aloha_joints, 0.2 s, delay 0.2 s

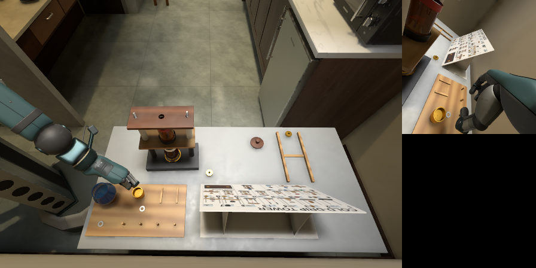R joints 69 39 103 -3 -3, 295 -567 178, -1 -7 -100, 40 -91 6, 22, tips 16 20 108, 17 70 108, 7 43 74. Torso joints 637. Base. Camera 339 -877 787, 36 39 -85, 73 -68 -1
[1.200, 0.686, 1.806, -0.059, -0.051, 0.23, 0.016, 0.020, 0.108, 0.017, 0.070, 0.108, 0.007, 0.043, 0.074, 0.637, 0.000, 0.000, 0.000]

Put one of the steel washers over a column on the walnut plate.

[1.255, 0.931, 1.660, -0.132, -0.015, 0.19, 0.016, 0.023, 0.107, 0.017, 0.071, 0.108, 0.006, 0.043, 0.074, 0.637, 0.000, 0.000, 0.000]
